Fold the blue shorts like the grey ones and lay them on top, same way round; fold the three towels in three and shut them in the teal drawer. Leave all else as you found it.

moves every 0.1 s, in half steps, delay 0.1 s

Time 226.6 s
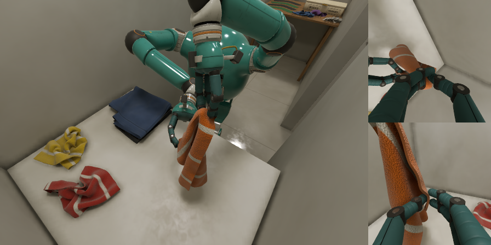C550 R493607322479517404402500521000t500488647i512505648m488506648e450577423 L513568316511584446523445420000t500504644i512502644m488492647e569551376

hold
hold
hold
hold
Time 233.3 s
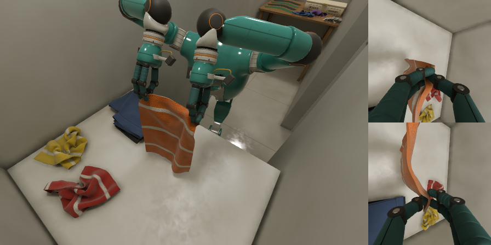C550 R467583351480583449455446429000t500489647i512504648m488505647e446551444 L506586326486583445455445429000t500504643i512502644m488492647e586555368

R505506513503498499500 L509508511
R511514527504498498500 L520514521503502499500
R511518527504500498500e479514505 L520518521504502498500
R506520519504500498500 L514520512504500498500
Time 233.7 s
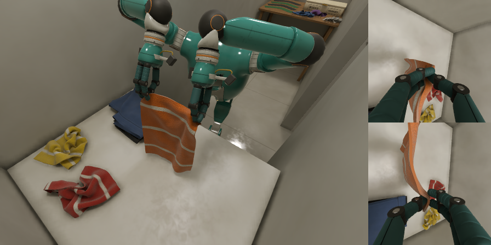C550 R469585354481584450455447428000t500489647i512504648m488505647e443552445 L508588329486583446455446429000t500504643i512502644m488492647e590556368

R498526503 L504524498504500498500
R491528492504500498500 L496526488504500498500
R484528482 L489526478504500498500
R481526475 L483526472
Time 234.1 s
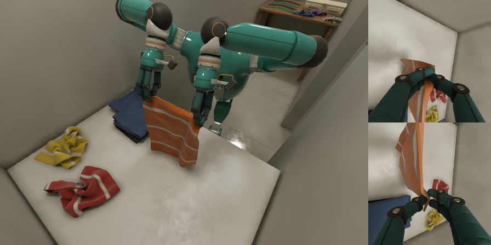C550 R468591355482586452454450427000t500489647i512504648m488505647e441555444 L509593329487585448454449427000t500504643i512502644m488492647e589558366

R479524471 L481524470
R479522471 L481520470
R479518471500500500500 L481520470
R480518469 L480518469
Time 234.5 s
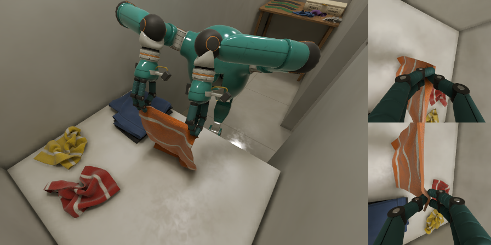C550 R464596348482586453454450427000t500489647i512504648m488505647e442559440 L505598322488585449454450427000t500504643i512502644m488492647e584561365

R481520470 L483518469
R484520474 L483520472
R484520477 L485520475
R485520480 L486522478
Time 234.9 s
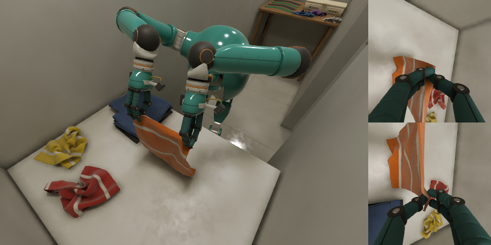C550 R460600342482586453454450427000t500489647i512504648m488505647e443562436 L501602316488585449453450427000t500504643i512502644m488492647e579564364

R486520481 L487520479
R488518482 L488518482
R492510490
L499502497
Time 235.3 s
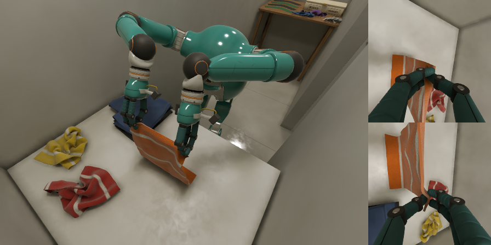C550 R457605338482586453454450427000t500489647i512504648m488505647e443565434 L498607311488585449453450427000t500504643i512502644m488492647e576567363

hold
hold
hold
hold
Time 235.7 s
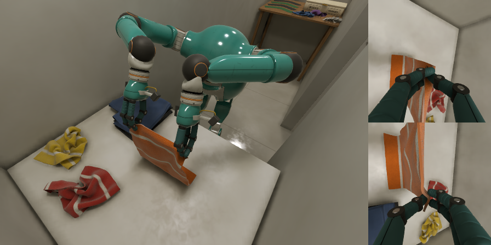C550 R457605338482586453454450427000t500489647i512504648m488505647e443565434 L498607311488585449454450427000t500504643i512502644m488492647e576567363

R500500500 L500500500
hold
hold
hold
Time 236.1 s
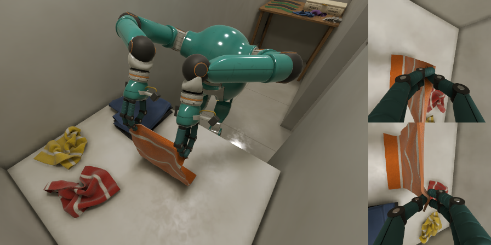C550 R457605338482586453454450427000t500489647i512504648m488505647e443565434 L498607311488585449454450427000t500504643i512502644m488492647e576567363

hold
hold
hold
hold
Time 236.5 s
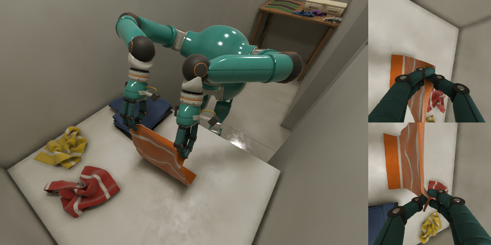C550 R457605338482586453454450427000t500489647i512504648m488505647e443565434 L498607311488585449454450427000t500504643i512502644m488492647e576567363

hold
hold
hold
hold
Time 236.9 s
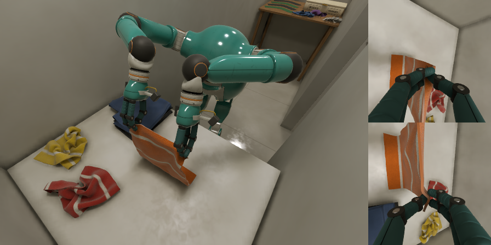C550 R457605338482586453454450427000t500489647i512504648m488505647e443565434 L498607311488585449454450427000t500504643i512502644m488492647e576567363

R494506491 L494506491
R490514483 L488514482
R490522483 L490520483501500498500
R494524491 L495524489
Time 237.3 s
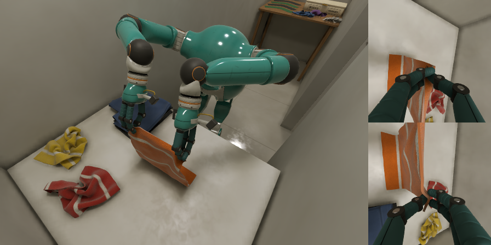C550 R455607335482586453454450427000t500489647i512504648m488505647e444567432 L496609309488585449453450427000t500504643i512502644m488492647e574569363

R502526501 L500528500500498500500
R504528508 L504528508
R510528514497500501500 L510526514496500502500
R514526519494498501500 L514526519
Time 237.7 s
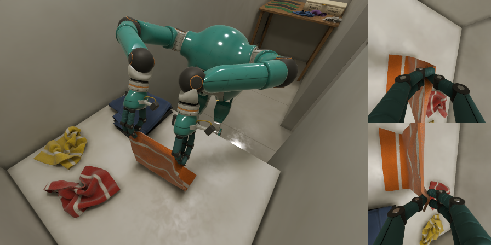C550 R456613336482586452454449427000t500489647i512504648m488504647e442569433 L497615310488585448454449427000t500504643i512502644m488492647e576571362

R516524523496498502500e484492520 L516526523496500502500e531496497
R516524526496500502500 L516524523495500504500
R516522526495500504500 L515522525495500504500
R516522523495500504500 L516522523495500504500
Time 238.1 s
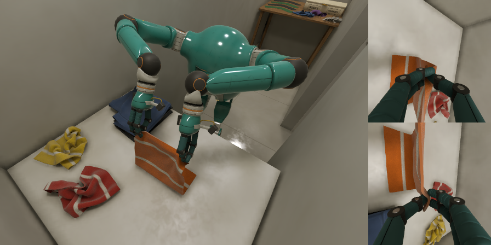C550 R460619341480583448455445429000t500489647i512504648m488504647e438567437 L500621315486582445455445429000t500504643i512502644m488492647e582570361

R514520522494500501500 L514522522495500504500
R514520522494498501500 L514522522496500502500
R514520522495500504500 L514520522496500502500
R514520522495500504500 L513518521495500504500
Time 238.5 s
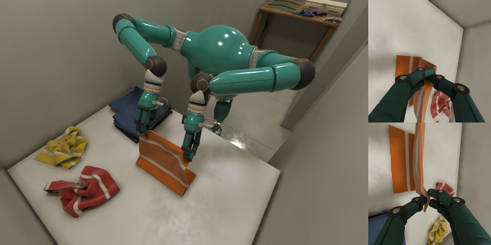C550 R463623346478580445457441432000t500489646i512504648m488505647e436567439 L503625320484580442457441431000t500504643i512502644m488492647e588571360

R514516519 L512516518496500502500
R510514517497500501500 L510516517496500502500
R505508511 L508510510
R502504504499498502500
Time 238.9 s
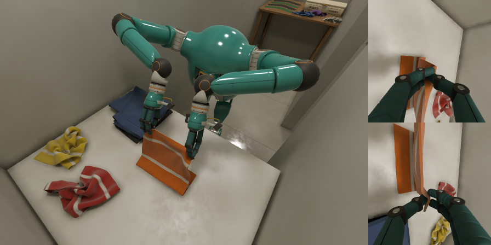C550 R465626350477579443457439433000t500489646i512504648m488505647e434568441 L506628324482578440458439433000t500504643i512502644m488492647e590572359

hold
hold
hold
hold
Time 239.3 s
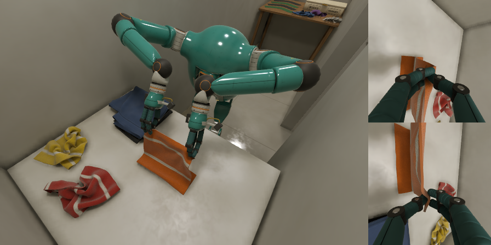C550 R465626350477578442458438433000t500489646i512504648m488505647e434568441 L506628324482578440458439433000t500504643i512502644m488492647e590572359

hold
hold
hold
hold
hold
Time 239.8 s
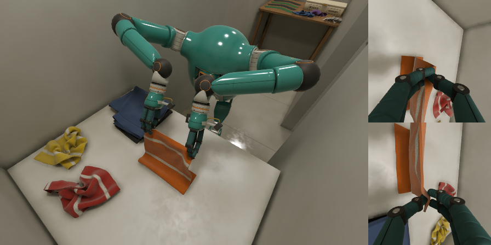C550 R465626350477578442458438433000t500489646i512504648m488505647e434568441 L506628324482578440458439433000t500504643i512502644m488492647e590572359

hold
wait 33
R497490493503502499500 L496490492
R492482487 L492482487501500498500
R489478485504500498500 L491478484504500498500
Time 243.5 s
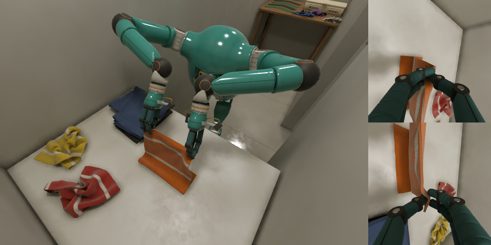C550 R464624348476579444457439433000t500489646i512504648m488505647e435567440 L505626322483578440458439433000t500504643i512502644m488492647e589571360

R487478484504500498500 L490478483505500496500
R488478482504500498500 L488478482505502496500
R487478479504500498500 L488478482504502498500
R486478478504502498500 L487476479504500498500
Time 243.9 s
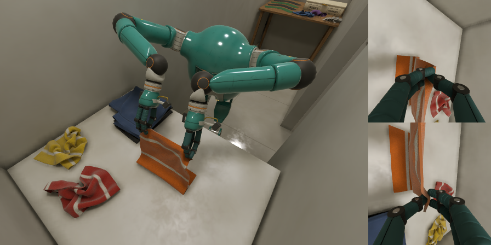C550 R461619344478581446456443431000t500489646i512504648m488505647e437567439 L502621318484581443456443431000t500504643i512502644m488492647e586570360

R486478478504502498500 L486478478504500498500
R484476477505500496500 L484478477504500498500
R483476476507500497500 L485476475504500498500
R481476475506500499500 L484476474505500496500
